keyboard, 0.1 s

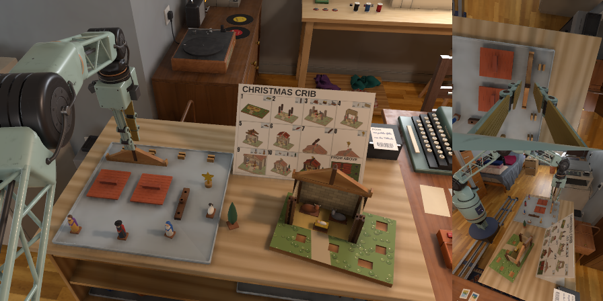R -331 778 925, 0 100 0, 16 0 99, 36. Base. Camera 888, -1 67 74, 100 2 0

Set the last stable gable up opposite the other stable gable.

> d1 f8
